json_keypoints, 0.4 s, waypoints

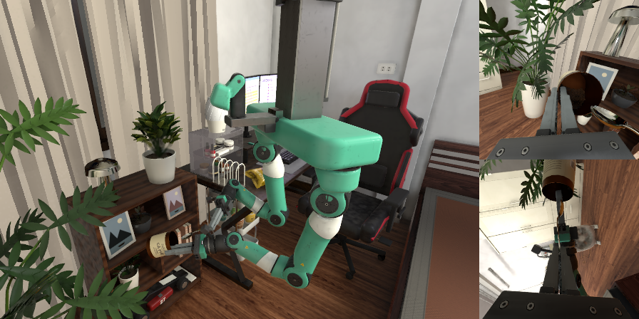R 260 -117 752, 60 77 -21, -34 1 -94, 2. L 429 -94 702, 94 -31 -16, -27 -93 24, 5. Base. Camera 456 708 1368, -32 -87 -37, -94 35 1
{"right": {"points": [187.7, -209.4, 776.7, 263.9, -117.1, 762.2, 256.3, -116.8, 741.4]}, "left": {"points": [316.6, -56.7, 720.8, 425.5, -106.1, 704.9, 432.3, -82.8, 698.8]}, "base": [0.0, 0.0, 0.000]}

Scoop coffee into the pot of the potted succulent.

{"right": {"points": [197.1, -207.4, 781.4, 270.5, -113.0, 767.0, 263.6, -112.7, 747.9]}, "left": {"points": [316.5, -56.2, 720.7, 425.7, -104.9, 704.8, 432.1, -83.1, 699.0]}}
